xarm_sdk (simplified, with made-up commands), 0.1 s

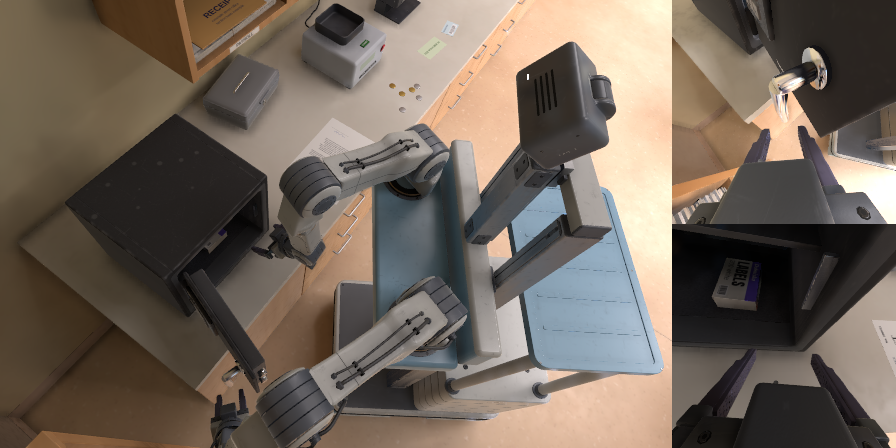R 630 -115 70, 48 -44 -76, -60 -79 8, 80. L 671 317 80, 17 -56 -81, -95 -30 1, 40. Camera 548 438 1235, -9 -47 -88, -99 -3 12
right.set_servo_cartesian([630.2, -114.5, 70.1, 174.1, -40.2, -33.6])
right.set_gripper_position(850)
left.set_servo_cartesian([671.1, 317.3, 80.4, 179.5, -35.8, -72.3])
left.set_gripper_position(425)

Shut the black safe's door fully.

right.set_servo_cartesian([587.1, -173.1, 69.3, 168.4, -36.9, -33.0])
left.set_servo_cartesian([673.1, 308.1, 76.2, 179.5, -35.8, -72.3])
